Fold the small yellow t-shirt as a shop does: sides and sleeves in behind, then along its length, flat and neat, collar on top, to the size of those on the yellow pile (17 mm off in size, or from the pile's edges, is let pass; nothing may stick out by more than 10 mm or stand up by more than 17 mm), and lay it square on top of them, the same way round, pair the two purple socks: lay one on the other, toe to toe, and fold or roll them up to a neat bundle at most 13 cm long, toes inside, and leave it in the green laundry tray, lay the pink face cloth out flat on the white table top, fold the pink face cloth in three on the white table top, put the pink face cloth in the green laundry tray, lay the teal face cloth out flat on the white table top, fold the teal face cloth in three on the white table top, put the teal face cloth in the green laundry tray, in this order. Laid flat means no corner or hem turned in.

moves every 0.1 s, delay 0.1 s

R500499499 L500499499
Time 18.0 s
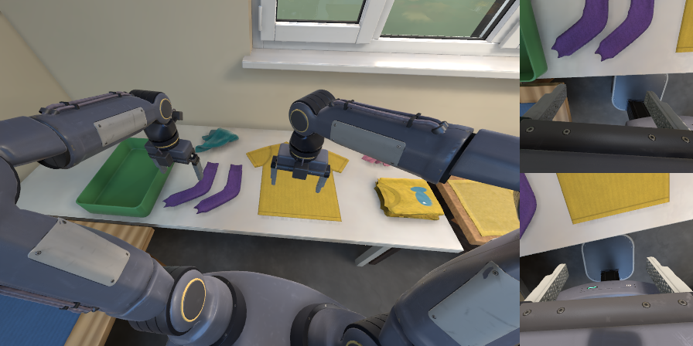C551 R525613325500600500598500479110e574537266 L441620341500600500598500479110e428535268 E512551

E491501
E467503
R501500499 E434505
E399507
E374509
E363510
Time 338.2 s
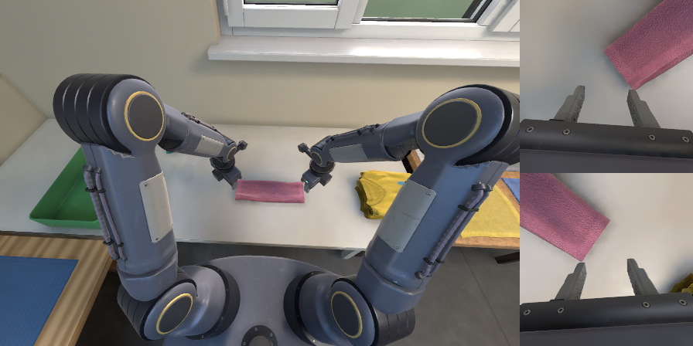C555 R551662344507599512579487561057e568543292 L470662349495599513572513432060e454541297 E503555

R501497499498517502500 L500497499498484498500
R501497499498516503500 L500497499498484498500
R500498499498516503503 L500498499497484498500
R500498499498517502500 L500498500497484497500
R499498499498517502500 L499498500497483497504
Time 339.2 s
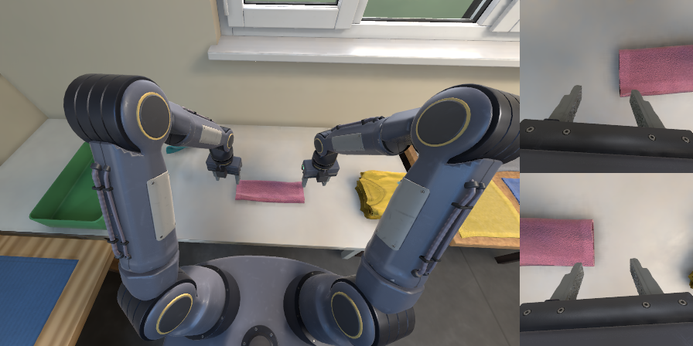C555 R551660344502600501600498505065e567544293 L470660349498600502599502483068e456542299 E503555

R500499499499507501500 L499499500499493499500
hold
L500499499500499500500
hold
L500500499
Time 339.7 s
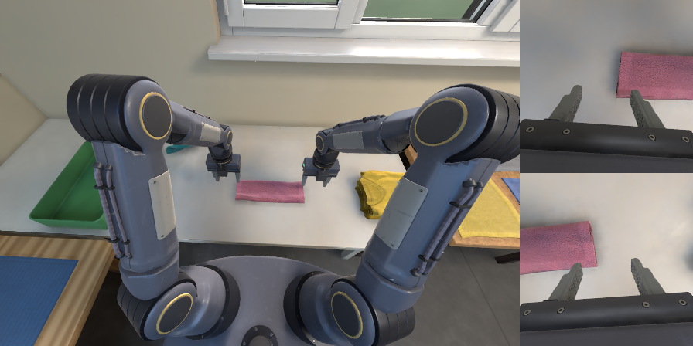C555 R551660344500600499600500494068e567544294 L470660349500600500600500494068e456543299 E503555

hold
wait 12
R498501499 L502500499
R496502500500500501500 L504502499500500499500
R493504500500500502500 L507504499500500498500
R490505501500500502500 L509505499500500497500
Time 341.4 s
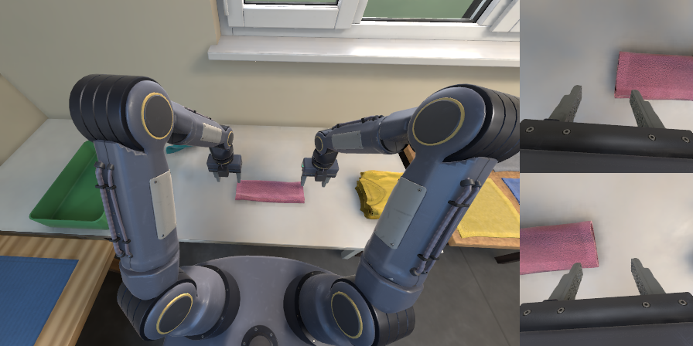C555 R550661345500600499600500494068e567544294 L471661349501600500600499494068e456543300 E503555

R488506501500500503500 L512506499500500497500
R486507501501500504500 L513507499500500497500
R487508501501500504500 L514508499500500497500
R487507501500500503500 L514507499500499496500
R488506501500500503500 L512507499500499497500
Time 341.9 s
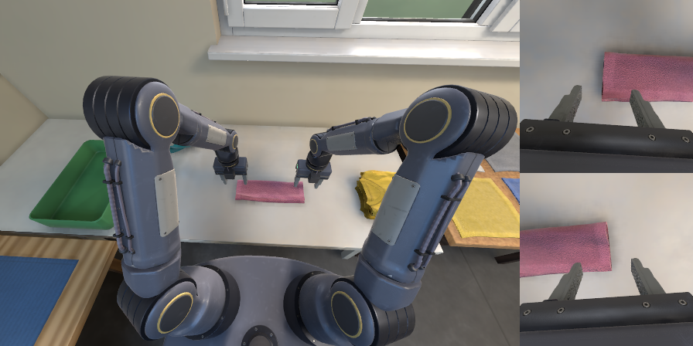C555 R544665345494600500600506495068e566546297 L478665349506600499600494494068e457545302 E503555

R489506501500499503500 L510506499500500497500
R492505500 L509504499
R494503500500500501500 L506502500500500498500
hold
L500500499
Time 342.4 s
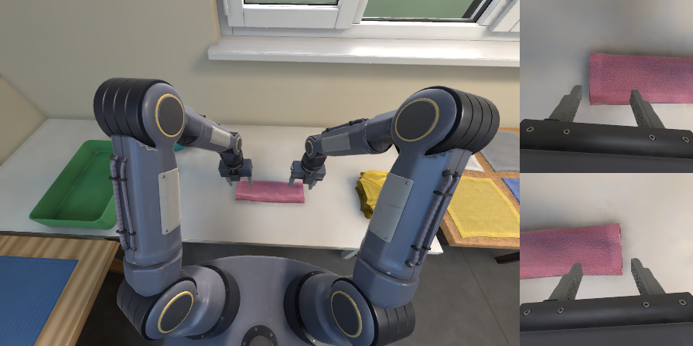C555 R539668346491600499599509495068e565549300 L482667349510599499599489495068e458547305 E503555

R499499499
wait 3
R500501499 L500501499
R500504499 L500504499
R499507499 L500507499
R499509499 L500509500
